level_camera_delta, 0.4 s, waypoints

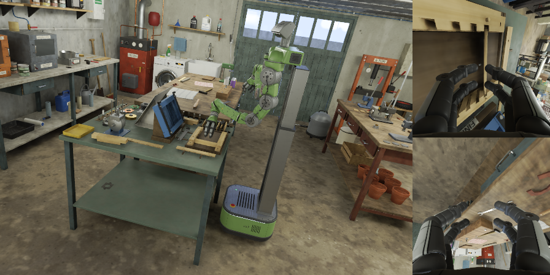R 480 579 2634, -20 91 38, -89 0 -47, 48, tips 18 -32 147, 18 32 146, -18 32 146, -18 -32 146. L 121 764 1838, -17 74 -65, -20 -67 -71, 12, tips 18 14 146, 18 -14 147, -18 -14 147, -18 15 147. Base. Camera 833, 6 39 92, 99 -14 0

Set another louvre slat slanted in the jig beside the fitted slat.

R501500500500500500501t500500501i500500500m500500500r500500500 L545491603514545478501t500500500i500500500m500500500r500500500 B500500500
